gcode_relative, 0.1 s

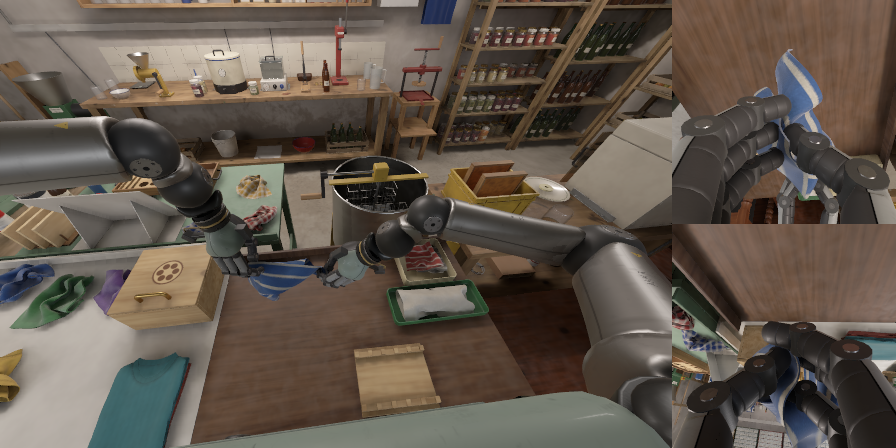R 453 -18 249, 19 60 -77, -98 11 -16, 0, tips 0 -4 145, 23 -5 143, 0 13 149, -23 -4 143. L 445 156 327, -6 -20 -98, 97 -25 -1, 0, tips 0 8 144, 23 -5 145, 0 -10 147, -23 -6 146. Base. Camera 135 -9 777, 68 -8 -73, -11 -99 0

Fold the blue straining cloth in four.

T1 G91 G1 X1.2 Y-2.1 Z3.5 A-2.6 B0.7 C0.6 S0.0
T2 G91 G1 X1.2 Y0.5 Z-3.5 A0.0 B0.0 C1.5 S0.0
